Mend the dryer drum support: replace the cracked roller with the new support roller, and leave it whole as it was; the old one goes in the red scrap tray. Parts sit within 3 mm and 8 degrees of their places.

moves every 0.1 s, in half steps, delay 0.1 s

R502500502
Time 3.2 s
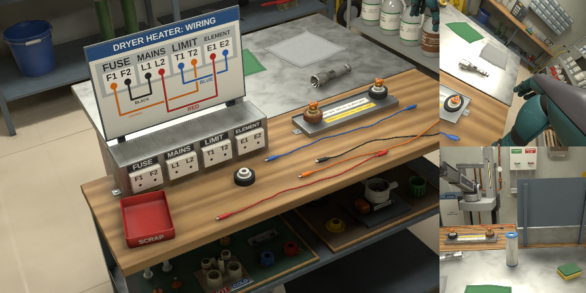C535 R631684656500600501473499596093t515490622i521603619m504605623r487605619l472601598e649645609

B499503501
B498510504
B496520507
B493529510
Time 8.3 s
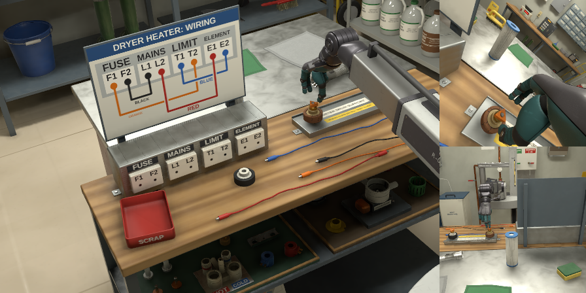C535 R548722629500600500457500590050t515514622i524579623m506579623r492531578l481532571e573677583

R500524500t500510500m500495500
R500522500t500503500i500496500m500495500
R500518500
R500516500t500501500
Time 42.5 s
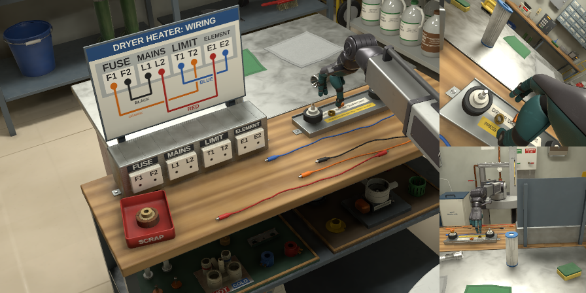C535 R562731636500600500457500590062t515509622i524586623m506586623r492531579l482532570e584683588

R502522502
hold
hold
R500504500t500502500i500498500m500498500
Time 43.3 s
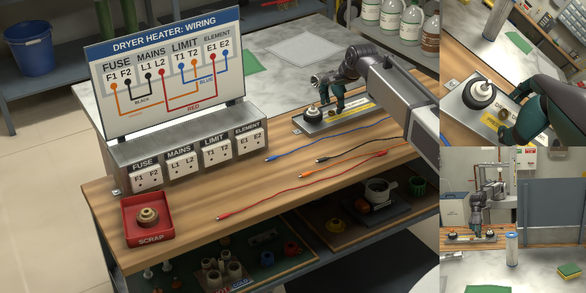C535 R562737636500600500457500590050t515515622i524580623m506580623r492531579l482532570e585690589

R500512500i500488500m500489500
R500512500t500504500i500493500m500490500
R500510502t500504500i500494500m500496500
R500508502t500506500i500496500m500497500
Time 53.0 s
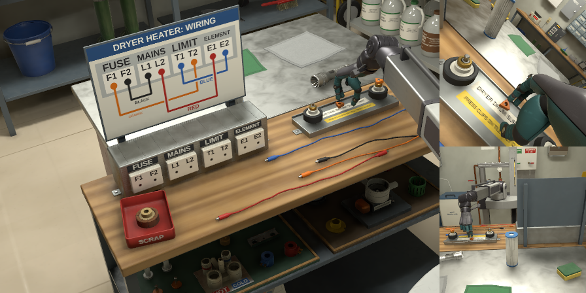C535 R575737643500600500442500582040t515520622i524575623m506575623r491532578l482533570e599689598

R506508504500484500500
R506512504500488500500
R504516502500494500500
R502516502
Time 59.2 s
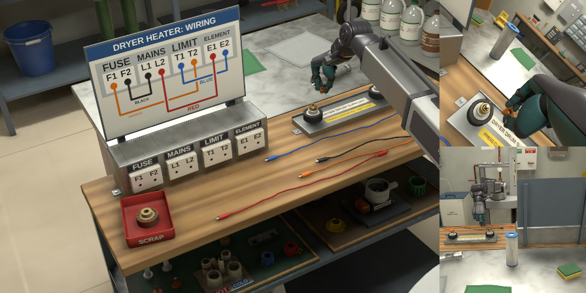C535 R555720634500600500445500584012t515533622i523560622m507562623r492529564l483531556e580675588

R477518485
R490514494498502500500
hold
hold
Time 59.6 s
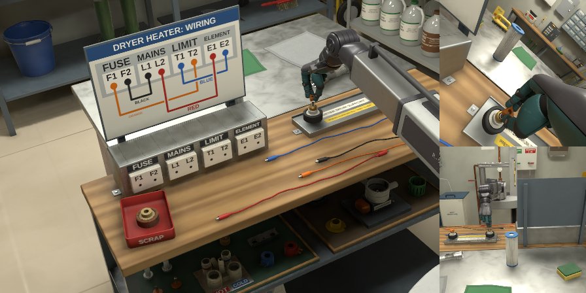C535 R547723629500600500451500587012t515533622i523560622m507562623r492529564l483531556e573678584

R502500502
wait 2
R500502502500502500500
R500504502500504500500
R502504500500504500500
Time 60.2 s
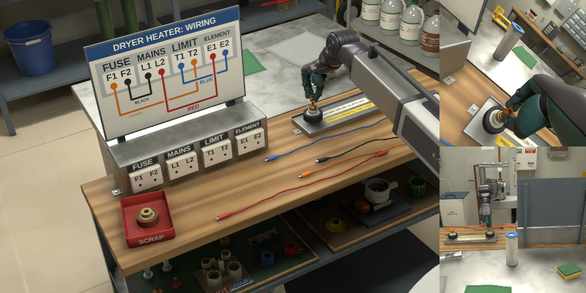C535 R547723629500600500452500588012t515533622i523560622m507562623r492529564l483531556e573678584

R502504500500504500500
R502504500500504500500
R502502502500504500500
R502504502500504500500t501510496i500496499m499495498
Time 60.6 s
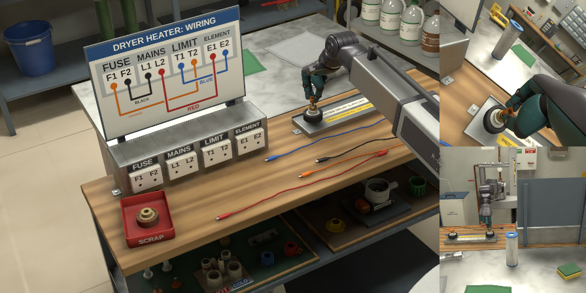C535 R547724629500600500455500589012t515533622i523560622m507562623r492529564l483531556e573679583

R500508502500504500500
R500510500
R502514500t501510497i499495499m500494498
R502516502
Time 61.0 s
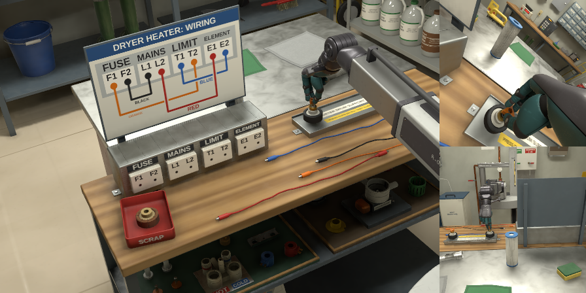C535 R547726629500600500457500590010t515535621i524559622m506561622r492529564l483531556e572680583

R500516502
R500510502
hold
hold
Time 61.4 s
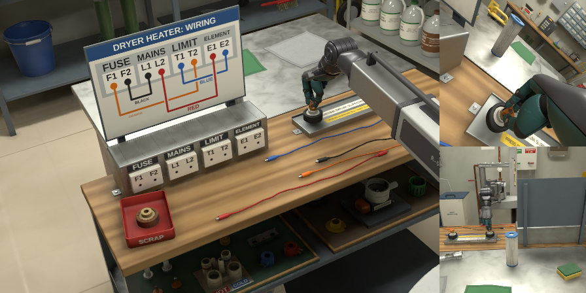C535 R547728629500600500457500590010t515534621i524558622m506560622r492529564l483531556e572682583

R502504502t502518493i498493498m500492496l501500502
R502506502t503527487i497488496m500487494
Rt504528486i497487496
Rt504529486i497486496m500486494l500500501
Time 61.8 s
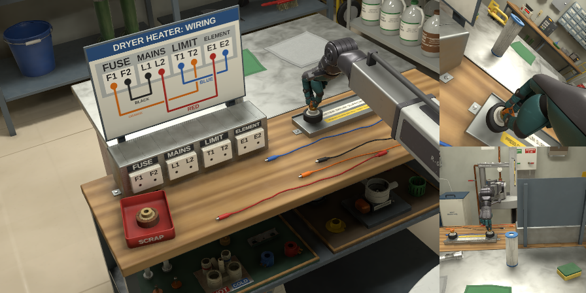C535 R547728629500600500457500590008t515535621i524558622m506559622r492529564l483531557e572682582

R500506502
hold
hold
R500506502500506500500
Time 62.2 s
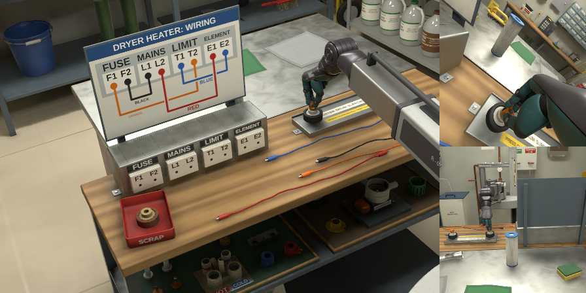C535 R547728629500600500457500590008t515535621i524557622m507559622r492529564l483531557e572682582

R500506502500512500500
R500510502
R500514502
R502516502
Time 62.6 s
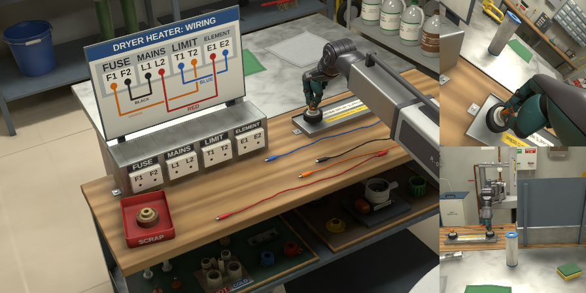C535 R547728629500600501462499592008t515535621i524557622m507559622r492529564l483531557e571683582

R500520502
R500524502
R500524502t504528486i496486495l501500500
hold
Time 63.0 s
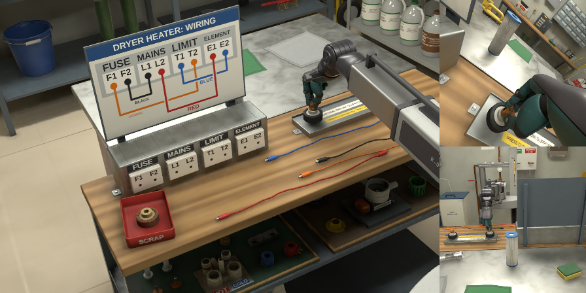C535 R547729629499600501462499592008t515535621i524557622m507559622r492529564l483531557e571683582

hold
R502512502
R502502502
R502496502
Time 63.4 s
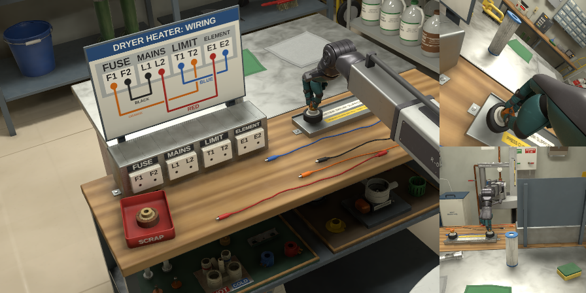C535 R547729629499600501462499592008t515534621i524557622m507559622r492529564l483531556e571683582

R502494502
R502494502
R502494502500502500500
hold
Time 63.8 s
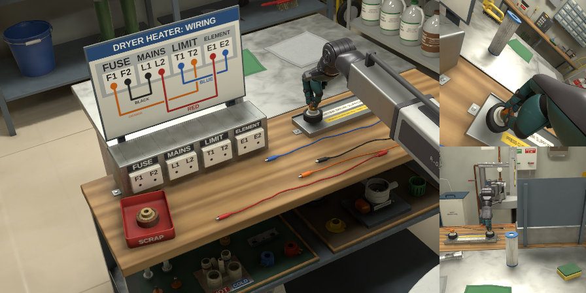C535 R547728629500600500462500593009t515534621i524557622m507559622r492529564l483531556e571682582

hold
R502498502t503522491i498489497m499489495
R502500502t501508498i499496499m500496499r500500499
Rt500499500i500501500m500501500r500499500
R502498502r499500500
R502490502t500499499i499501500m500501499r500501500
R502478502i499501500m500501499r500501500
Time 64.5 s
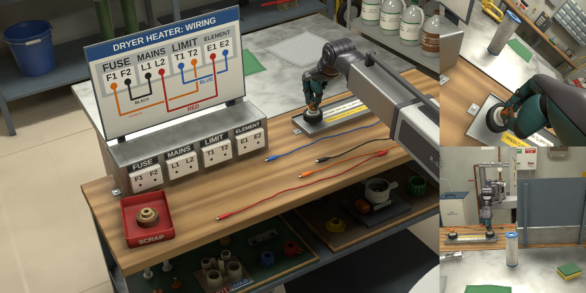C535 R547728629500600500463500593012t515532622i525558622m506560623r492528564l483531556e571682582

R502464502t500498500i499502501m500503500
R502454498t500494500i500508501m500507500r500500503l500500503
R507444486t500492501i500511501m500510501r499500503l499500508
R515440473t500490500i500512500m500511500r499501509l499500506
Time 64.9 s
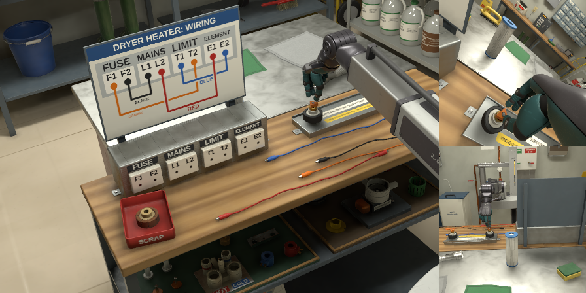C535 R547721629500600500463500593017t515530621i524562623m507564622r493529565l483531557e571676582

R524448455t500489501i500512500m500511501l500501509
R529458443t500489500i500512499m500511500r499501506l500501506
R529470441t500488500i500512500m500512500r500501503l500501503
R529478445m500508500r500501503l500501502
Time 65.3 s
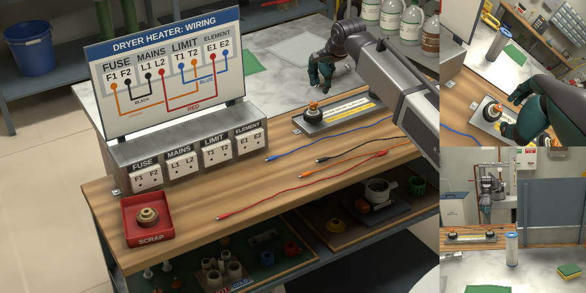C535 R552709619500600501463499593044t515518622i524577623m507577623r492530575l482531566e576667572

R522486459l500501502
R515490473l500501504
R509496486
hold
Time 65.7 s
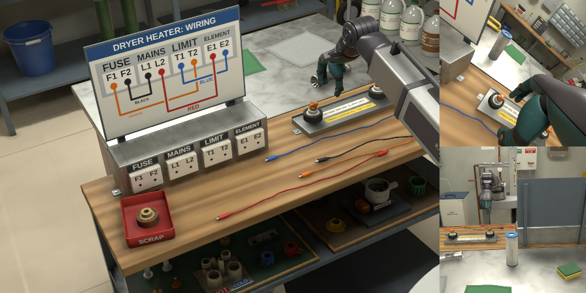C535 R557706609500600501463499593060t515510622i524585623m507585623r492531577l482532569e580664563

hold
hold
R500500502
hold
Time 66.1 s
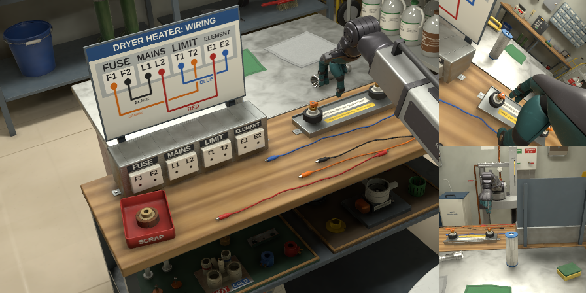C535 R557706609500600500463500593060t515510622i524585623m507585623r492531578l482532570e580664562

hold
hold
hold
hold
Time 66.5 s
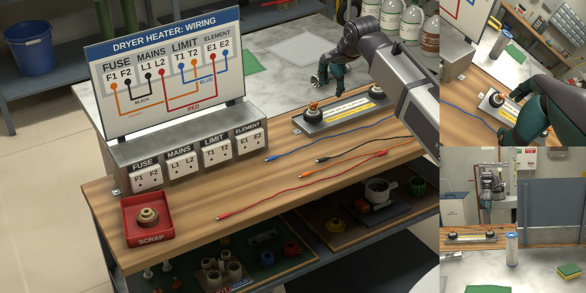C535 R557705609500600500463500593060t515510622i524585623m507585623r492531578l482532570e580664562

hold
hold
hold
hold
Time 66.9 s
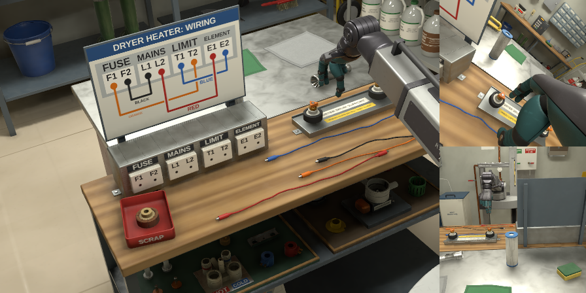C535 R557705609500600500463500593060t515510622i524585623m507585623r492531578l482532570e580664562

done
